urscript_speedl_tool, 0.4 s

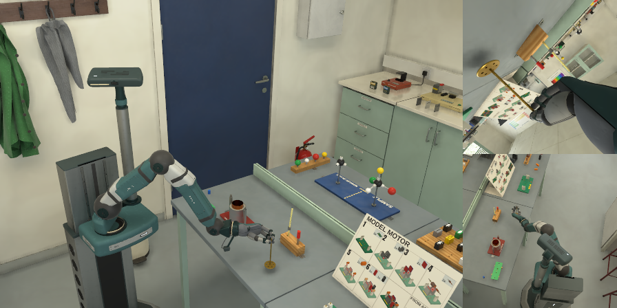R 168 1126 1431, 70 0 -71, 71 0 70, 1, tips 16 38 125, 24 55 126, 7 54 126. Base. Camera 1281, 0 46 89, 100 -1 0

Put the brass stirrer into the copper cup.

speedl(in_tool([-0.032, 0.009, -0.013, -0.01, 0.00, 0.00]), a=5)
rq_move(255)
set_thumb([0.000, 0.000, 0.000])
set_index([0.000, 0.000, 0.000])
set_middle([0.000, 0.000, 0.000])
set_base([0.000, 0.000, 0.000])
